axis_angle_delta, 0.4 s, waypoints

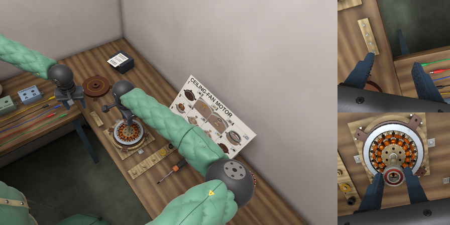R 588 251 981, 0 0 -100, -2 100 0, 34. L 427 453 978, 0 0 -100, -90 43 0, 62. Base. Camera 370 -218 1801, 41 40 -82, 79 -60 10

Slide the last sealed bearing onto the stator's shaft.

right position: -0.1 0.0 -3.8; gripper: 0.0
left position: 0.0 0.0 0.0
base: 0.0 0.0 0.0
